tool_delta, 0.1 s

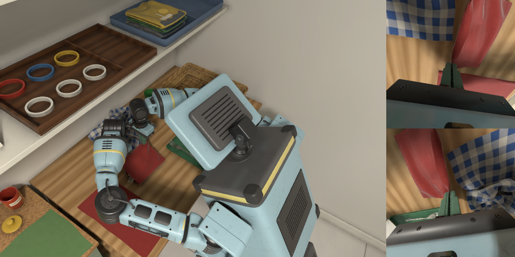R -168 975 788, 2 100 -1, -82 2 58, 2. L -249 975 677, 1 100 -1, 82 -2 -57, 2. Base. Camera 1867, 5 74 67, 100 -7 0

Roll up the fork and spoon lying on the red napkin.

R500521509499500498498 L501480509502500499498
